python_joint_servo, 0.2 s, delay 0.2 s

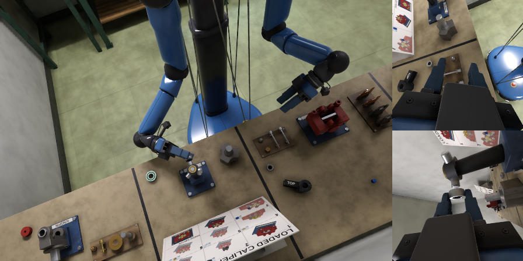R joints 54 -5 79 98 -100 -4, 419 -309 141, 71 68 18, 1 26 -97, 29. L joints 10 -6 121 55 -111 -107, 386 97 180, 4 -77 -64, -86 30 -42, 46. Torso joints 804. Base. Camera 757 -296 1071, -41 5 -91, 36 93 -11
right.servo_j([0.936, -0.080, 1.370, 1.716, -1.738, -0.072])
right.gripper.move(0.029)
left.servo_j([0.178, -0.110, 2.110, 0.958, -1.929, -1.876])
left.gripper.move(0.046)
torso.move(0.804)
base.move(0.000, 0.000, 0.000)

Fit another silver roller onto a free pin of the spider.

right.servo_j([0.877, -0.036, 1.326, 1.729, -1.688, -0.081])
right.gripper.move(0.000)
